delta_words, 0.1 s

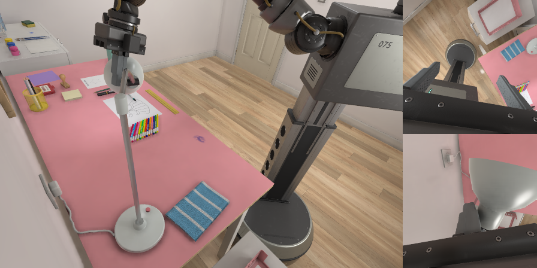R -181 275 500, -15 94 -32, 56 35 75, 0. L 510 43 380, 0 100 0, -100 0 6, 110. Camera 732, 7 65 76, 99 -11 0

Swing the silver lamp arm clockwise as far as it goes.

R right 41 away 6 tipaway 1 cw 5 tipright 1 open 1 L right 0 tipaway 0
